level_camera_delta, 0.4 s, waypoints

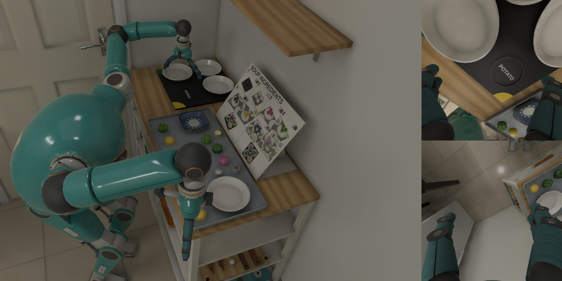R 1 728 455, 0 100 0, 10 0 100, 126, tips 0 -75 146, 12 74 147, -12 74 147. L -74 938 1444, 0 100 1, 92 1 -40, 126, tips 0 93 134, 12 -92 135, -12 -92 135. Base. Camera 1039, 5 69 72, 100 -7 0

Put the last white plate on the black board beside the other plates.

R500500500500500500500 L549500352499500500500t500499500i500500500m500501500 B500500500
